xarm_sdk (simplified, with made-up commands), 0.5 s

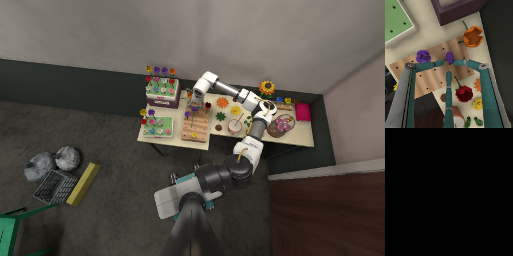R 559 -238 168, 19 4 -98, 19 -98 0, 29, tips 0 -21 199, 18 10 199, -18 10 199. Base. Camera 30 -28 1177, 34 -12 -93, -34 -94 0
arm.set_servo_cartesian([559.2, -237.9, 168.3, -179.7, -11.5, 11.0])
arm.set_gripper_position(143)
arm.move_thumb(0.0, -21.4, 199.3)
arm.move_index(18.5, 10.4, 199.5)
arm.move_middle(-17.8, 10.5, 199.3)
base.move(0.0, 0.0, 0.0)

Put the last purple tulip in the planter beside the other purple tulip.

arm.set_servo_cartesian([572.8, -245.7, 151.8, -173.2, -4.1, -12.8])
arm.set_gripper_position(142)
arm.move_thumb(0.0, -21.4, 199.2)
arm.move_index(18.6, 10.6, 199.9)
arm.move_middle(-18.6, 11.1, 199.7)
base.move(0.0, 0.1, 0.0)
